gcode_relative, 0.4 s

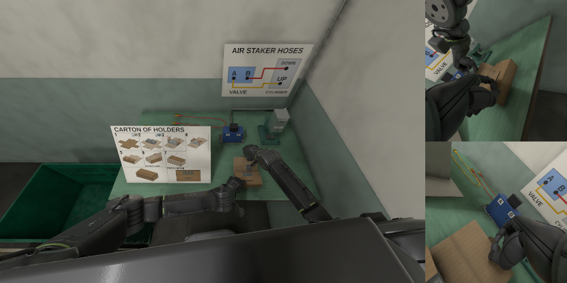R 484 -229 59, 12 2 -99, 97 21 12, 0, tips 15 33 90, 16 45 92, 5 37 56, -9 35 49, -18 34 45. L 329 -147 39, 8 -7 -99, -72 68 -10, 0, tips 28 -66 79, 24 -92 102, 4 -34 54, -8 -32 49, -18 -32 46. Base. Camera 123 -10 740, 57 -7 -82, -12 -99 0

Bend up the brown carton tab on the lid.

T1 G91 G1 X-0.6 Y-0.3 Z1.8 A0.0 B0.0 C0.0 S0.3
T1 M100 (thumb) -0.1 -5.9 2.2
T1 M100 (index) -0.9 5.5 2.4
T1 M100 (ring) 1.8 -0.6 0.6
